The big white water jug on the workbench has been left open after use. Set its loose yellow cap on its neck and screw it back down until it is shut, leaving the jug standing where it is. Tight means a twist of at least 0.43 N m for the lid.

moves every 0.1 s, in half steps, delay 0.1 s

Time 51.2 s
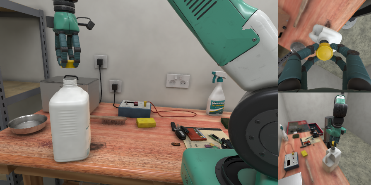C515 R440513389500600500557500418028t519478646i518523646m482520646r482479646e500447342

Ri501470487m501473488r501526489
R500504500i502470487m502473488r502526489
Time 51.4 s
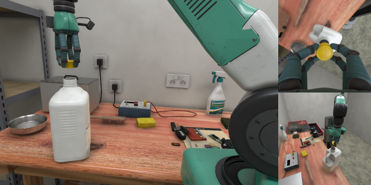C515 R440513389500600500557500418028t519478646i518523646m482520646r482479646e500447342

R500520503i502470487m502473488r502526489
R501534504i502470487m502473488r502526489
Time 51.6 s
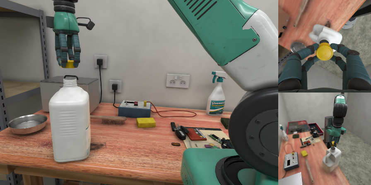C515 R440514389500600500557500418028t519478646i518523646m482520646r482479646e500447343

R500542503i502470487m502473488r502526489
R500540500i502470487m502473488r502526489
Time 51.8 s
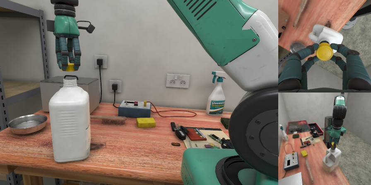C515 R440518389500600500557500418028t519478646i518523646m482520646r482479646e500448343

R500530500i502470487m502473488r502526489
R500518500i502470487m502473488r502526489
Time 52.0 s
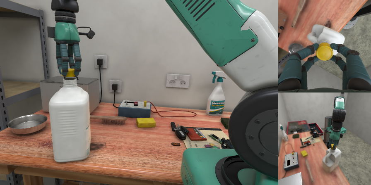C515 R440523389500600500557500418028t519478646i518523646m482520646r482479646e500448343

R501512502i502470487m502473488r502526489
R500510500t498522491i502468485m502471487r502528487
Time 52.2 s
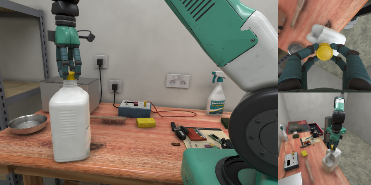C515 R440524389500600500557500418028t519478646i518523646m482520646r482479646e499448343

Rt498520492i502470487m502473488r502526489
Ri502470487m502473488r502526489
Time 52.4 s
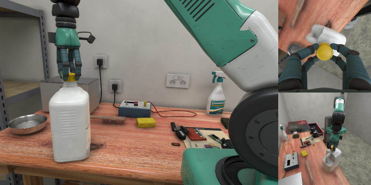C515 R440525389500600500557500418028t519478646i518523646m482520646r482479646e499449343

Ri502470487m502473488r502526489
Ri502470487m502473489r502526489
R500502500t499515495i502478492m502481493r502519493
R500508500t500504499i500493499m500494499r500506499
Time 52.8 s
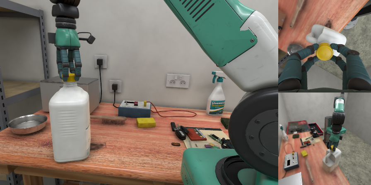C515 R440525389500600500557500418029t519477646i518523646m482521646r482479646e499449343

R500514500t500499500i500501500m500501500r500499500
R500514500t500497500i500503500m500503500r500497500
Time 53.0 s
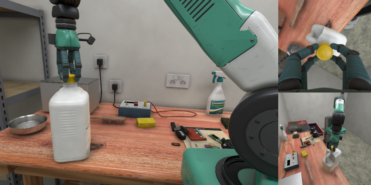C515 R440527389500600500557500418033t519476646i518525647m482522647r482477646e499449344

Rt500496499i500504499m500504499r500496499
Rt500497500
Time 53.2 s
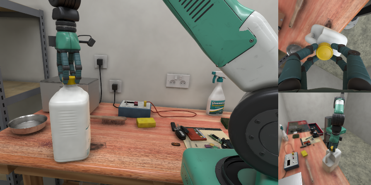C515 R440527389500600500557500418035t519474646i518526646m482523646r482476646e499449344

Rm500503500
Rm500503500r500498500
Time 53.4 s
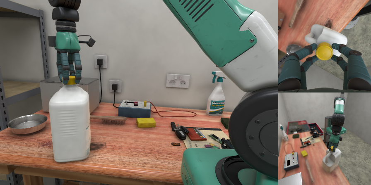C515 R440527389500600500557500418040t519472646i518528646m482526646r482474645e499449344

Rt499500500r500498501
Rt499505500i500496500m500496500r500503501
R501498502m500496501
R501496502r500504500
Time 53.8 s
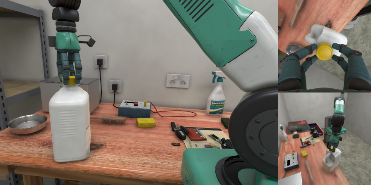C515 R440527389500600500557500418035t518475647i518526646m482524646r482475646e499449344

Rt500499500i500501500m500496500r500505500
Rt500498500m500501500
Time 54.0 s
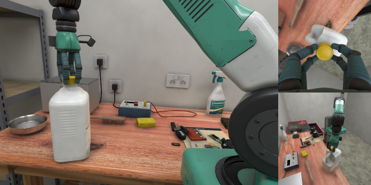C515 R440527389500600500557500418035t518475647i518526646m482524647r482476647e499449344

Rt500508498i500490498m500490497r500509498
Rt500518494i500476492m500476491r500522491
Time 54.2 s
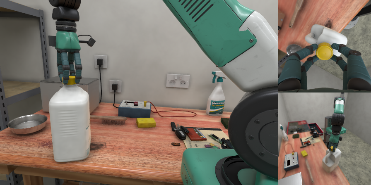C515 R440527389500600500557500418036t518474647i518526646m482524647r482477647e499449344

R503500500500508500500t500516495i500479493m500478492
R501502502500518500500t500518494i500476491m500476490r500524490
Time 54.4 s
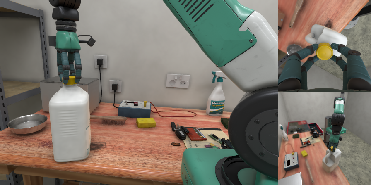C515 R440527389500600500555500417031t519477646i518523646m482521646r482479646e499449344

R501506502500528500500t500521492i500472489m500472488r500528488
R501510502500542500500t500523490i500468486m500468485r500531485
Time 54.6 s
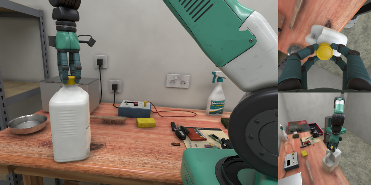C515 R440527389500600500550500413030t519477646i518523646m482521646r482479646e499449344

R501512502500570500500t499526489i500464483m500465482r500535482
R501512502499596498500t499528486i500460479m500462478r500538478
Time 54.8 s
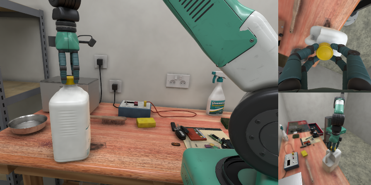C515 R440527389500600500534501406029t520478646i518523646m482520646r482480646e499449344

R503514500499608498500t499529486i500459478m500460477r500539477
R503514500499610498500
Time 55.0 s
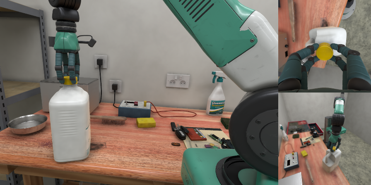C515 R440527390500600500498500400028t520478645i518523645m482520645r482480645e499449344

R502516499500610500500r500539478
R502518499498610501500
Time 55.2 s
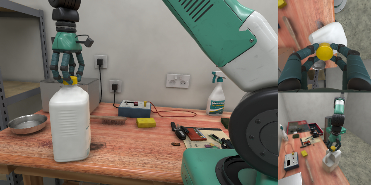C515 R440528390500600500460500408028t520479645i518523645m482520645r482480645e499449344

R502518499497610500500
R502520499497610500500
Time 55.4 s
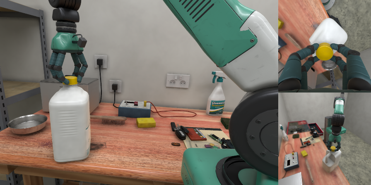C515 R440528390499600501422500438028t520479645i518523645m482520645r482480645e499449344

R500522497499610498500
R500522497499610498500
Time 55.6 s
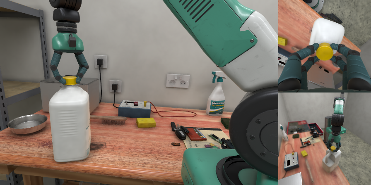C515 R441528390499600501407499464028t520479645i518523645m482520645r482480645e499449344

R500524497497610500500
R499526498497610500500
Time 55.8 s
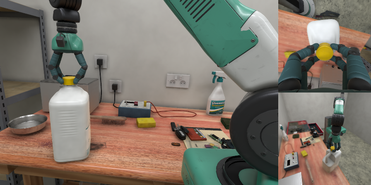C515 R441528390499600501401499512028t520479645i518523645m482520645r482480645e499449344

R499528498497610500500
R498528497497608500500
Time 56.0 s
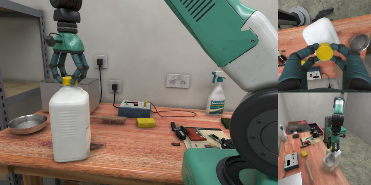C515 R441528390499600501413499549028t520479645i518523645m482520645r482480645e499449344

R496530498497610500500
R496532498497610500500
